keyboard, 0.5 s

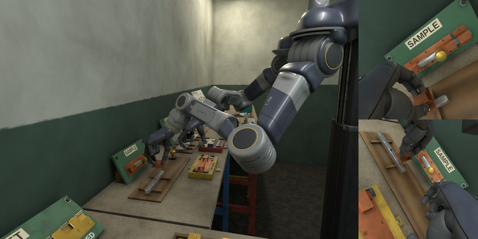R 53 282 960, 0 100 0, -97 0 -25, 36, tips 15 12 112, 15 82 113, 6 44 74, -10 40 66, -21 39 59. L -78 295 832, 0 100 0, 98 0 -18, 14, tips 16 -32 125, 25 -61 125, 7 -61 126, -10 -43 56, -22 -42 50. Base. Camera 1192, 0 17 99, 100 1 0

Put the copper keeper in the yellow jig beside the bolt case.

R> a39 w42 q28 x1 L> d7 f1 w7 x14
